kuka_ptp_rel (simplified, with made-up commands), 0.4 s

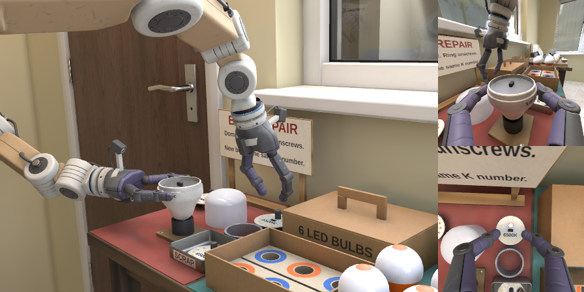R joints 96 13 -118 58 -54 5 -136, 587 -216 76, 33 3 -94, 10 -99 0, 36, tips 0 -27 146, 0 26 147. L joints 36 10 -85 76 21 4 130, 438 -125 93, 53 -85 0, -85 -53 0, 76, tips 0 48 146, 0 -44 146. Torso joints 480. Base. Camera -3 -913 361, 55 81 -21, 82 -57 -4

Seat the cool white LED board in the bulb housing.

R: PTP_REL {A1 -2.60, A2 -3.18, A3 -1.57, A4 -7.21, A5 1.84, A6 2.49, A7 -2.12}
L: PTP_REL {A1 -0.02, A2 0.02, A3 -0.01, A4 0.06, A5 0.02, A6 -0.02, A7 -0.03}
L: GRIP(61.1)
